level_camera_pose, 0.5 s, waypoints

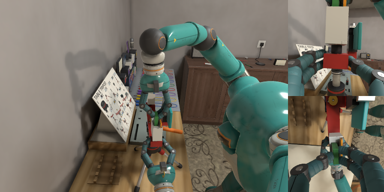R 45 350 536, 9 100 1, 99 -9 8, 4, tips 0 -11 144, 12 11 145, -12 10 146. L 50 472 531, -11 -34 93, 99 0 12, 35, tips 0 27 145, 12 -26 146, -12 -25 146. Base. Camera 747, 1 47 88, 100 -1 0
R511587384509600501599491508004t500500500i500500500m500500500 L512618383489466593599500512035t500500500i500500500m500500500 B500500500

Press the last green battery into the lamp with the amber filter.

R511592384509600502599491508000t500530481i500476487m500473485 L512618384488466593599500512021t500465484i500528489m500529487
